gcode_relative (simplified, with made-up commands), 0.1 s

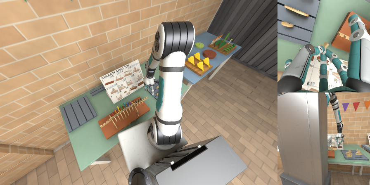R 476 -153 176, 0 1 -100, 34 94 1, 3, tips 0 -10 145, 90 -29 145, 6 7 147, -6 7 147, -100 -32 140. Base. Camera 7 157 913, 51 -23 -83, -41 -91 0

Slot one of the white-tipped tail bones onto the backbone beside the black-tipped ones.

G91 G1 X-14.6 Y18.7 Z0.1 A-0.1 B0.4 C7.6 S0.0
